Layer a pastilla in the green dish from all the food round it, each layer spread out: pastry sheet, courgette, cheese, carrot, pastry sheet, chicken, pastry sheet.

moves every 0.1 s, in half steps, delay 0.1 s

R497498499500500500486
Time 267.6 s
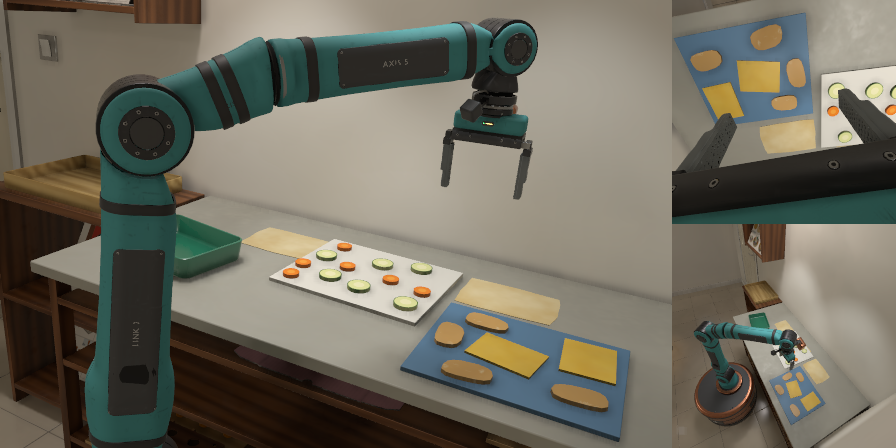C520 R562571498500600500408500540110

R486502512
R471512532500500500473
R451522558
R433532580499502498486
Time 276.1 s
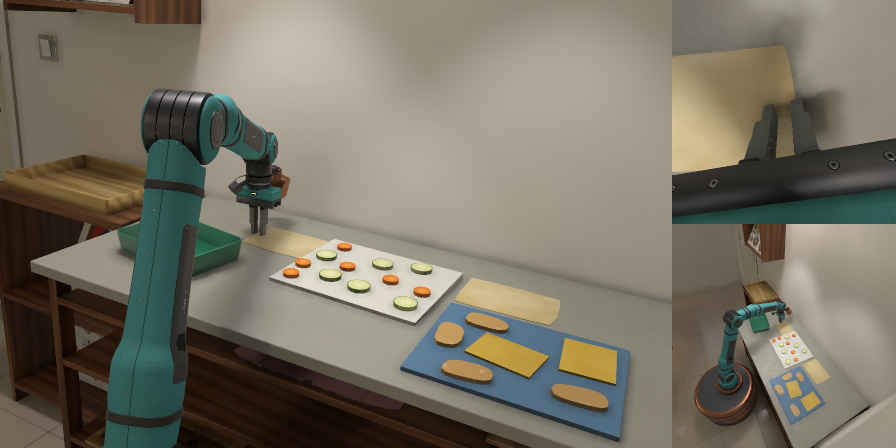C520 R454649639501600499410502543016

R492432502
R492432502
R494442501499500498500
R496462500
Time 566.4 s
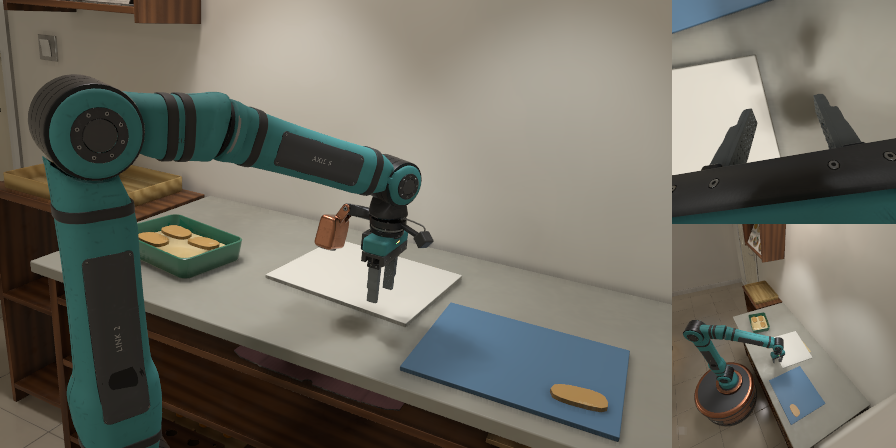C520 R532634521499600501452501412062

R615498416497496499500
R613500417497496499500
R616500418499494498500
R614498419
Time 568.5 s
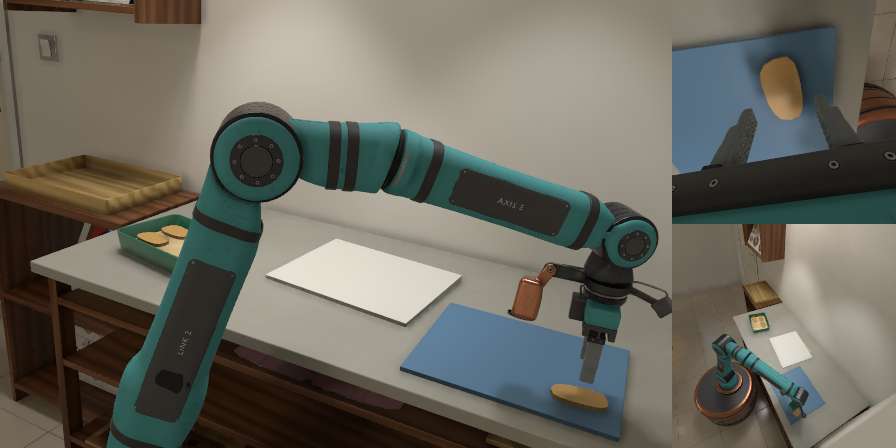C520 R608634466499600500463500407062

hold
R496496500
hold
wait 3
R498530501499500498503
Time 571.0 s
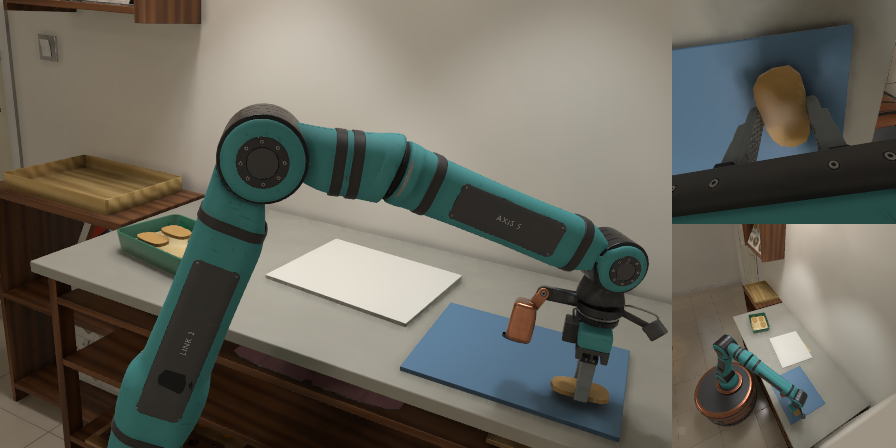C520 R607643467500600500464500407047

R423416543500506500500
R403442557
R389470564500504500500
R383488569500504500500
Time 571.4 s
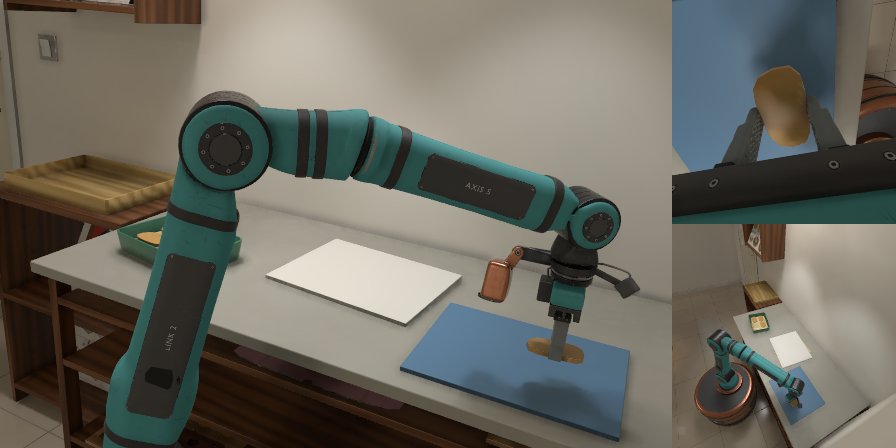C520 R594630475500600500462500408046

R380496568500504500500
R380498568502506499500
R380498568
R380498568503504501500
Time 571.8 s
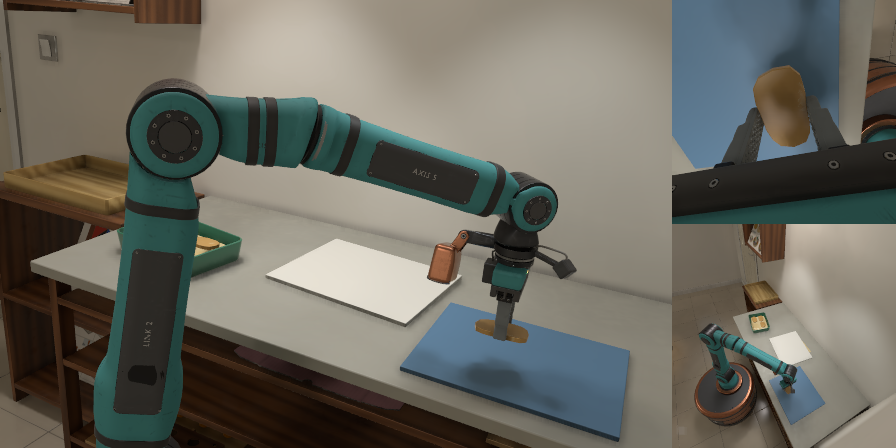C520 R575630487501600499459500409046

R378498569501504502500
R378498569501506502500
R379498571
R381498570501504502500
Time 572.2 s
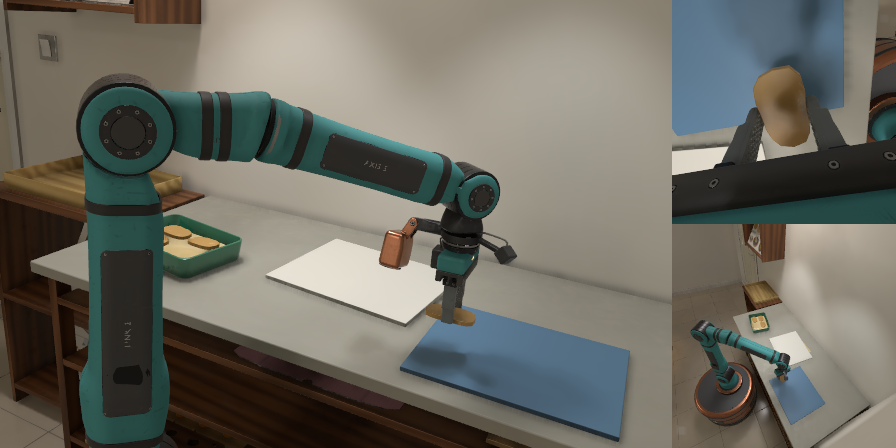C520 R552630501501600499456500410046

R381498570501504502500
R380498568503504501500
R378498569503504501500
R378498569503504501500
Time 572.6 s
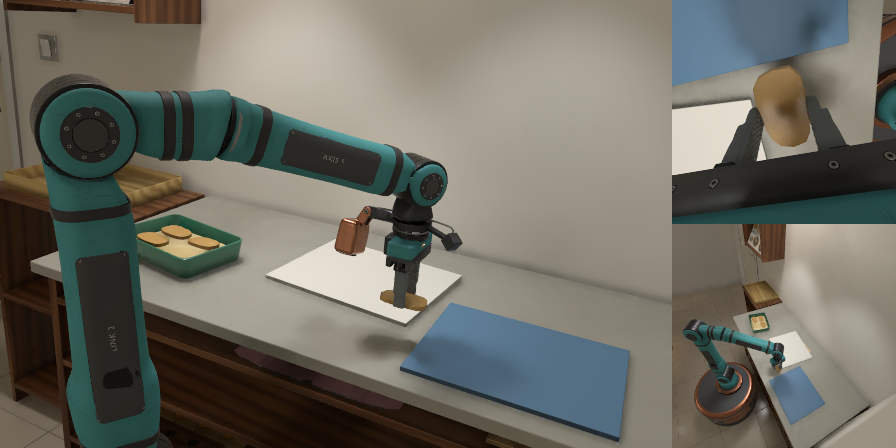C520 R532630513501600500454500411046

R379498571501504502500
R381498570501506502500
R381498570
R380498568501504502500
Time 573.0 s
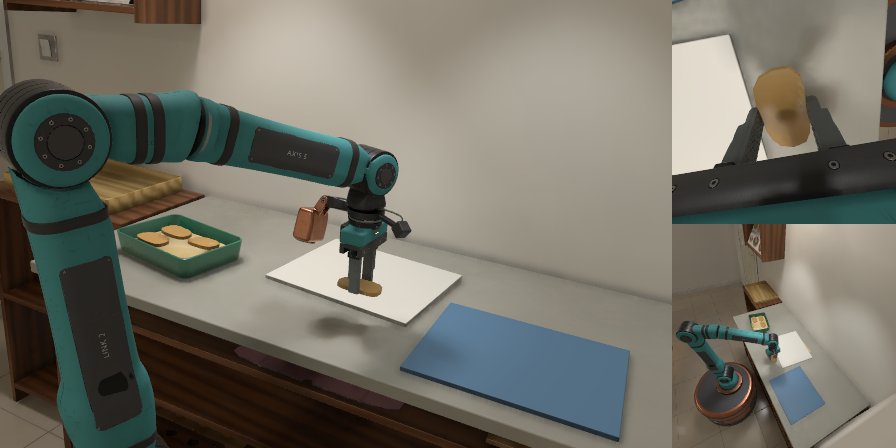C520 R512630525501600499451500413046

R378498569501504502500
R381496570503504501500
R381496570503504501500
R381498570503504501500
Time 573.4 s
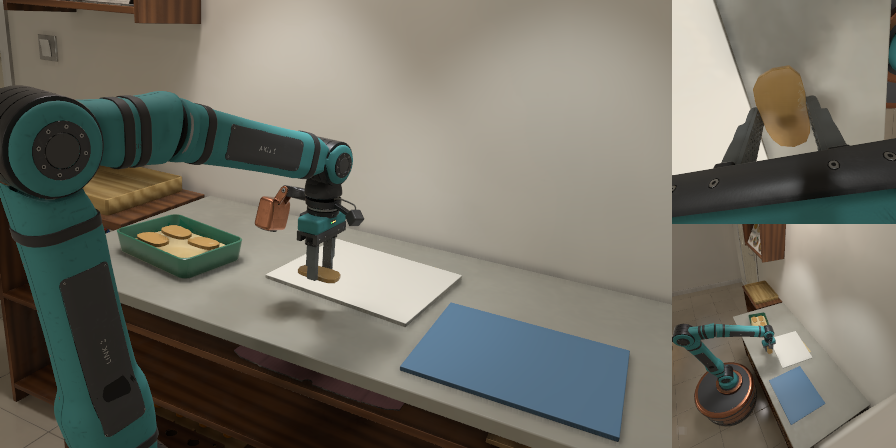C520 R495630536501600499449500414046

R379498571501506502500
R380498573
R380498573502504504500
R381498570502504504500
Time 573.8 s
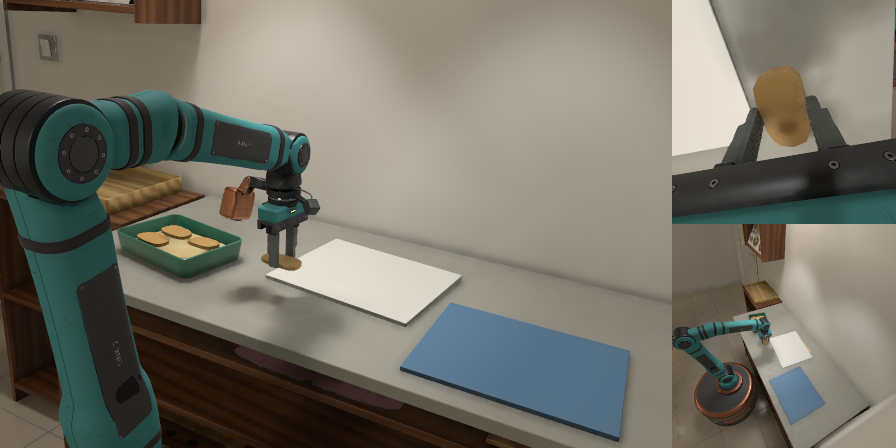C520 R475630548501600499446500416046

R381498570501506502500
R381498570
R380498573503504501500
R380496573504504503500
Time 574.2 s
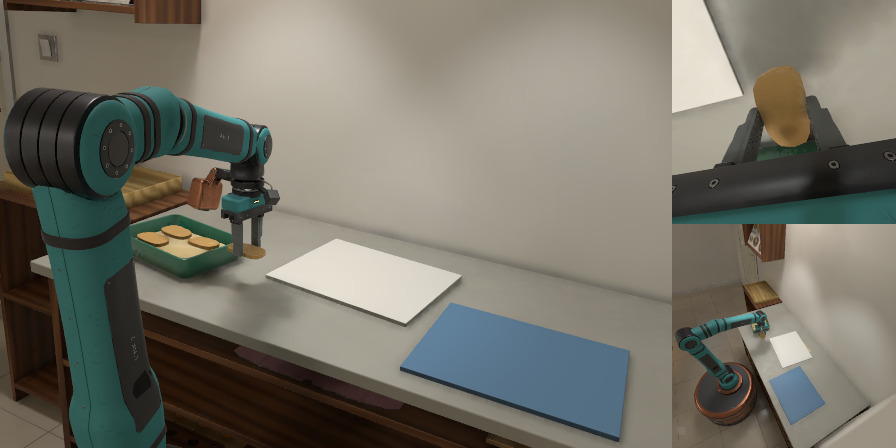C520 R455630560501600499444500417046

R379498571502504504500
R381496570501504502500
R381498570501504502500
R383496569501506502500
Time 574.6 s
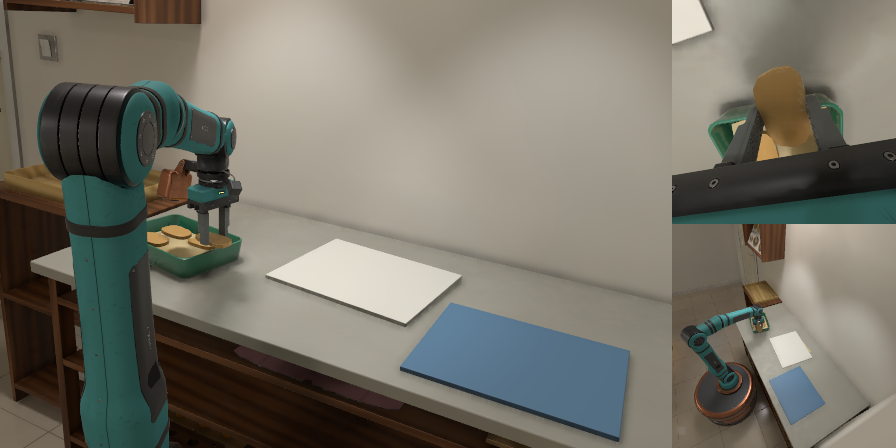C520 R435630572501600500442500419046

R395498563
R414498552501504502500
R444498532
R472496516501502502500
